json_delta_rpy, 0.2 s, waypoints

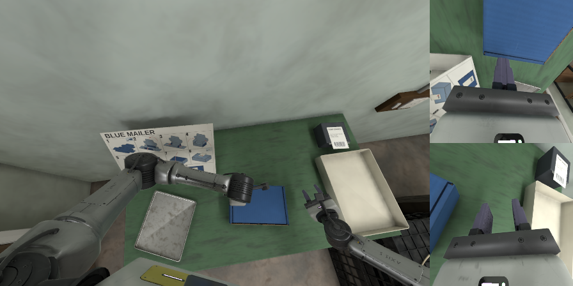R 366 -358 116, 79 20 -58, 55 -66 52, 39. L 287 -51 132, 0 0 -100, -98 -21 0, 0. Base. Head 13 69. Camera 214 13 834, 35 8 -93, 23 -97 0

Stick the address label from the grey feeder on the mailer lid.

{"right": {"position": {"x": 91.0, "y": -73.1, "z": -3.1}, "rotation": {"roll": -18.0, "pitch": -4.7, "yaw": 14.4}}, "left": {"position": {"x": 0.0, "y": -1.5, "z": 0.0}, "rotation": {"roll": 0.3, "pitch": -0.1, "yaw": 0.4}}, "base": {"forward": 0.2, "left": 0.3, "turn_left": 0.0}}
